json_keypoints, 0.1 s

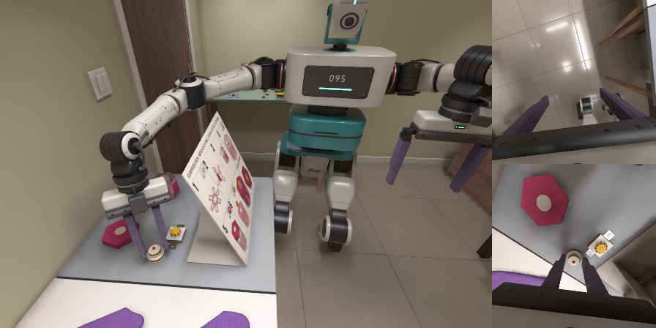R 641 -416 34, 19 15 -97, -63 78 0, 41. L 427 198 171, 0 0 -100, 0 -100 0, 128. Base. Camera 943 -115 512, -82 -19 -55, -22 98 -1
{"right": {"points": [618.4, -434.4, 150.5, 660.3, -439.7, 34.1, 621.8, -392.3, 34.1]}, "left": {"points": [426.8, 198.4, 291.3, 426.7, 124.3, 171.3, 426.7, 272.3, 171.2]}, "base": [0.0, 0.0, 0.000]}

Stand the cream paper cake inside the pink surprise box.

{"right": {"points": [618.4, -434.5, 150.7, 659.0, -438.2, 34.3, 623.0, -394.0, 34.3]}}
